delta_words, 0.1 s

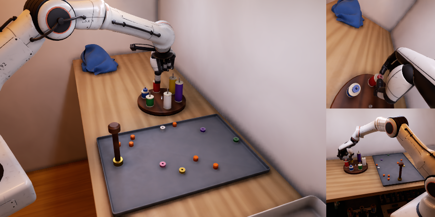R -21 524 1087, 0 100 3, 1 -3 100, 5, tips 24 47 154, 25 84 156, 9 64 89, -14 60 80, -31 60 72. Base. Camera 603, 0 53 85, 100 -1 0

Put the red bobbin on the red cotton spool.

R down 4 away 1 tipaway 0 close 5t501505498i500495498m500500500r500500500l501500500 B500500500
